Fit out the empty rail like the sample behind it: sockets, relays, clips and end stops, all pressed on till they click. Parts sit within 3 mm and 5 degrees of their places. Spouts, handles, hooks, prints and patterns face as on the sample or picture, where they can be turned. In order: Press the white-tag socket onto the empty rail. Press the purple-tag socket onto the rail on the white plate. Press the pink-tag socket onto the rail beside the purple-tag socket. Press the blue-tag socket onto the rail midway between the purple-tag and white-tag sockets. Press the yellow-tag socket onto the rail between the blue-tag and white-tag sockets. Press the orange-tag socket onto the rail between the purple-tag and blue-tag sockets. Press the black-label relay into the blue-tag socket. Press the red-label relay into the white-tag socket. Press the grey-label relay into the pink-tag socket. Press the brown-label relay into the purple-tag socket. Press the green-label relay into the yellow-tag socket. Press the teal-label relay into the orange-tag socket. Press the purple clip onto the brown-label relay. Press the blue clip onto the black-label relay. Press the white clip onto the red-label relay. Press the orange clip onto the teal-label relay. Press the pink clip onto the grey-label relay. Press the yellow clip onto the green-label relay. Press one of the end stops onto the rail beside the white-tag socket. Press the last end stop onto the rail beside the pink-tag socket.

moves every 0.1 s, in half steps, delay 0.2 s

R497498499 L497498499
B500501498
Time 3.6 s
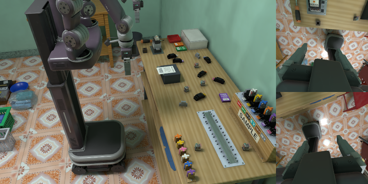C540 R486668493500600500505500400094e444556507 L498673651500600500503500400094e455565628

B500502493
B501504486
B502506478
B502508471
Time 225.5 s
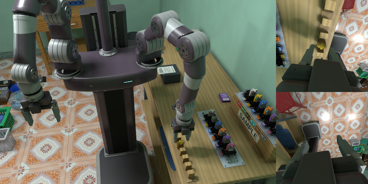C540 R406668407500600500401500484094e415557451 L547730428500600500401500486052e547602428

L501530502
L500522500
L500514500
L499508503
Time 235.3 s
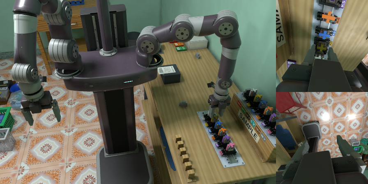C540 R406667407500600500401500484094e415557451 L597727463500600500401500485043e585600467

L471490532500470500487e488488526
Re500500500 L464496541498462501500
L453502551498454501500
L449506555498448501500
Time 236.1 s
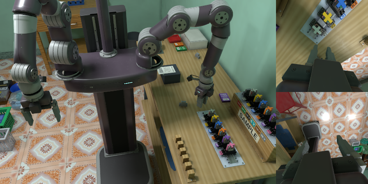C540 R406668407500600500401500484094e415558451 L580724482500600499429499430030e582595481

L438516574501434502500
L447518561503446501500
L464524541503462501500
L481530520503480501500
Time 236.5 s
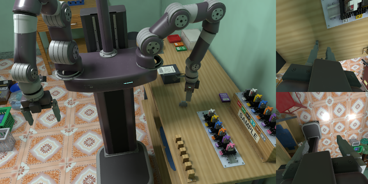C540 R406667407500600500401500484094e415558451 L567727498501600498473499404030e582600501

L494522507
L498508501500498500500e367488457
Re500500500 Le281486427
Le310486435
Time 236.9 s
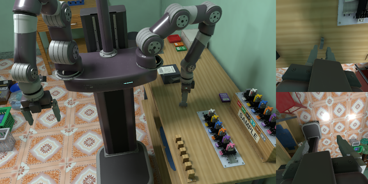C540 R406667407500600500401500484094e415558451 L563732502500600499486499401030e581607509

Le367496452
Le409506466
Le419506470
Le419506470
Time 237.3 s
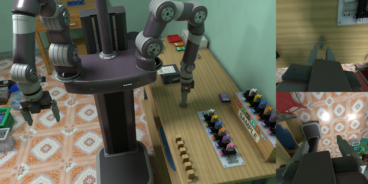C540 R405668407500600500401500484094e415558451 L562732502501600499487499401030e564604504

Le417506471
Le417506471
L494500501
Le416508471
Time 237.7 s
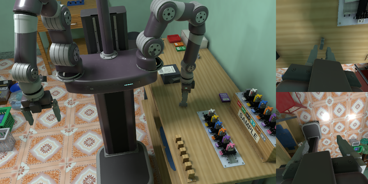C540 R406667407500600500401500484094e415558451 L563732502501600499487499401030e564604504

Le417506469
Le417506469
Le417506469
Le417506469
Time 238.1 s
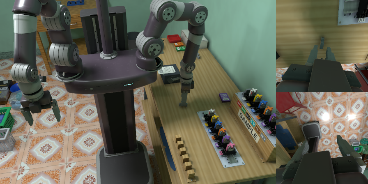C540 R406667407500600500401500484094e415558451 L562732503501600499487499401030e564604504

Le417506469
Le417506469
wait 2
L500514500503500501500
L501530502
L501534502
L500532500
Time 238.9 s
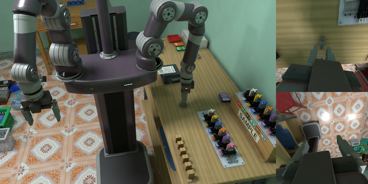C540 R406667407500600500401500484094e415558451 L563732503501600499487499401030e564606504

L500526500
L500518500
L500510500
L499504498
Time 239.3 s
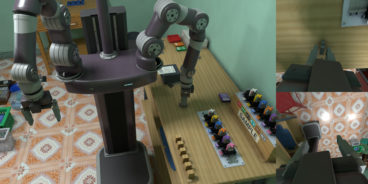C540 R406667407500600500401500484094e415558451 L563741503500600500487500401030e566613504

L497502499
hold
hold
L500498500500500500470
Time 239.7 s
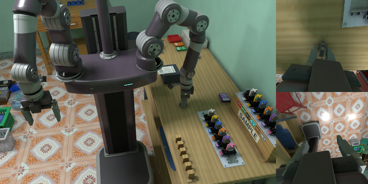C540 R406667407500600500401500484094e415558451 L563742503500600500487500401030e567615504

hold
hold
hold
hold
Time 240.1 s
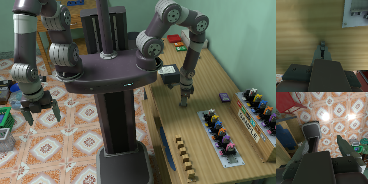C540 R406667407500600500401500484094e415558451 L563742503500600500487500401011e567615504

hold
hold
hold
L501498497
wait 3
L500482500
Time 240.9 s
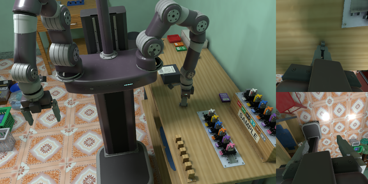C540 R406667407500600500401500484094e415558451 L563742503500600500487500401011e567615504

L501466497
L507456492500498500500
L520452486500494500500
L548452471501488502500
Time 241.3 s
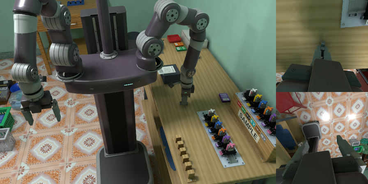C540 R406667407500600500401500484094e415558451 L563739502500600500487500401011e566611504

L574458456501482502500
L588468447498478501500
Re500502500 L592474447497478499500e558478455
L579480456497482499500
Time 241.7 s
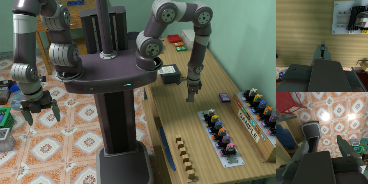C540 R406668407500600500401500484094e415558451 L573729497500600501495501400011e569601496

L558488468499486498500
L546490476499488498500
L536500478500490500500
L524522486500494500500
